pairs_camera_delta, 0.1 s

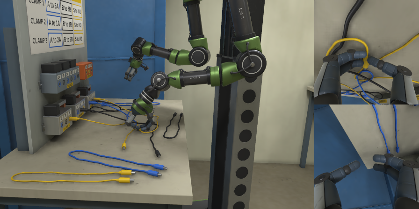R -169 -148 1681, -39 87 32, -25 23 -94, 26, tips 0 -22 129, 12 21 130, -12 21 130. L -75 110 1187, -12 87 47, -91 9 -40, 3, tips 0 10 128, 12 -8 130, -12 -13 131. Base. Camera 405, 1 -97 -25

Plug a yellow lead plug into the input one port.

R: position x=+0 y=+0 z=+0 thumb thumb_x=+0 thumb_y=+0 thumb_z=+0 index index_x=+0 index_y=+0 index_z=+0 middle middle_x=+0 middle_y=+0 middle_z=+0 | L: position x=+1 y=+1 z=-2 rotation rx=-0.1 ry=+0.0 rz=+0.0 grip=-3 thumb thumb_x=+0 thumb_y=-4 thumb_z=-2 index index_x=+0 index_y=+2 index_z=-1 middle middle_x=+0 middle_y=+5 middle_z=-2 | base forward=+0 left=+0 turn_left=+0.0
